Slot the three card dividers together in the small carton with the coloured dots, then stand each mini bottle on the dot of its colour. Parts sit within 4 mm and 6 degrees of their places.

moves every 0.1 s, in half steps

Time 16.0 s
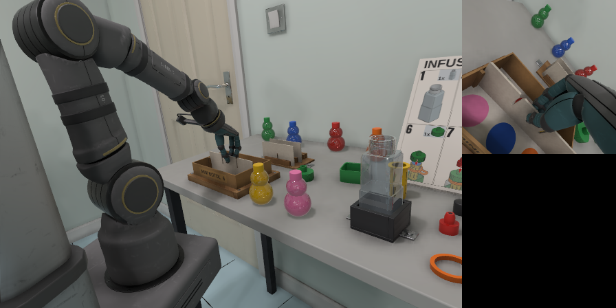C517 R490563445498600498573503569000t513533604i518544605m505544604e438481365

hold
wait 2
Rt499501500i500499500m499500500
R502498501i500499500
Rt500500499i500501500m500501500
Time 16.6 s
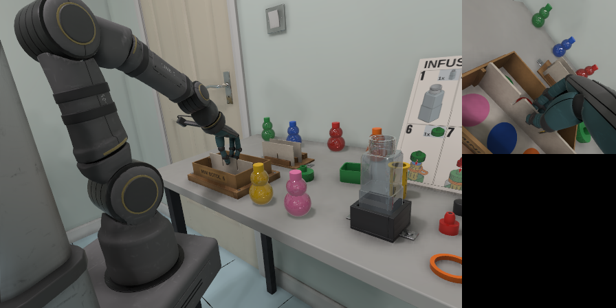C517 R490564445498600498573503569000t513532605i518545605m504544604e439481365

Rt500500499
R502498501t500499500i500502500m500502500
R502492501t500498500i500502500m501503500
R502472501t500495500i500505500m501506500
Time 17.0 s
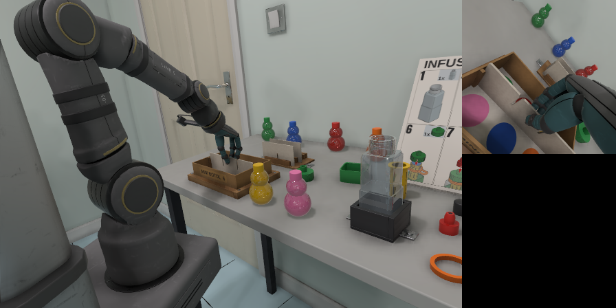C517 R490563445498600498573503569004t513530604i518547605m505547604e439481365

R509450506i500505500m500506500
R536438518501502498500i500505500m499505501
R569440538
R598456552501504498500
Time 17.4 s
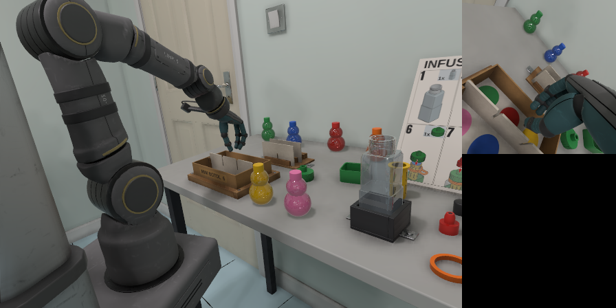C517 R494555447498600499573502568013t513526604i518552605m504552605e440481365

R616474561501504498500
R623490564501506498500
R624498566
R625502564501504498500
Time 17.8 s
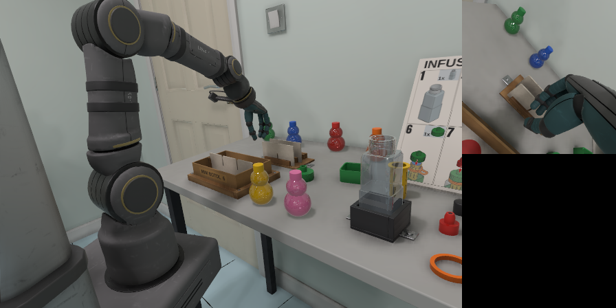C517 R515552458498600499575502566014t513526604i518553605m504553605e452481377

R621506563503504499500
R604512554
R582516543503504497500
R552512527
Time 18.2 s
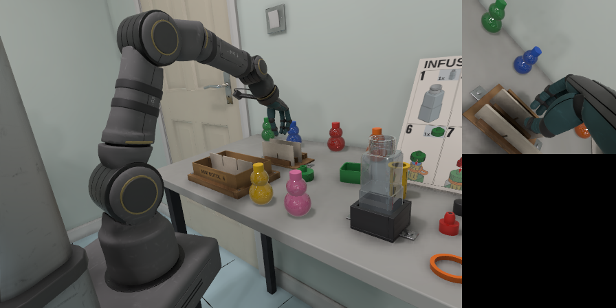C517 R531554467499600500576501565014t513526604i518553605m504553605e465486388

hold
hold
R504500501
hold
hold
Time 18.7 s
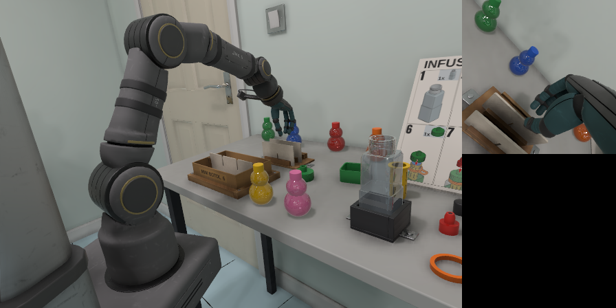C517 R533554468500600500577500564014t513526604i518553605m504553605e467487390

R500520500
R500536500
R500550500
R500550500
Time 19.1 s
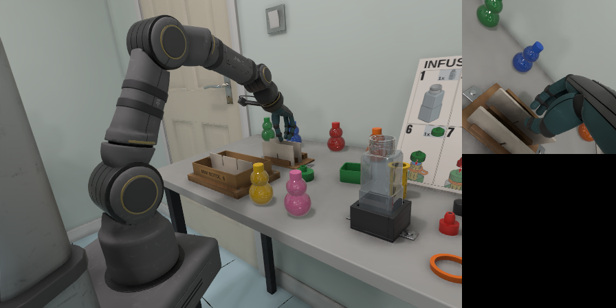C517 R533560468500600500577500564014t513526604i518553605m504553605e468488391

R500536500
R500520500
hold
hold
